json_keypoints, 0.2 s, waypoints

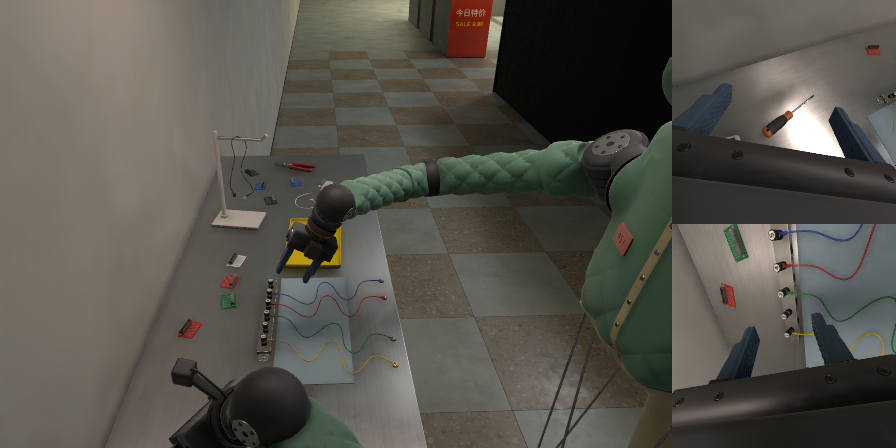R 802 -237 1003, 48 1 -88, -87 -10 -48, 60. L 920 303 1118, 63 -42 -66, -55 -83 0, 110. Base. Camera 725 803 1721, -2 -87 -49, -100 2 0
{"right": {"points": [743.8, -238.4, 1108.2, 836.4, -233.2, 1022.2, 767.0, -241.2, 983.9]}, "left": {"points": [844.4, 353.7, 1197.2, 883.6, 249.2, 1118.6, 955.7, 357.4, 1118.3]}, "base": [0.0, 0.0, 0.000]}

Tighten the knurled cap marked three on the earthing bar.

{"done": true}
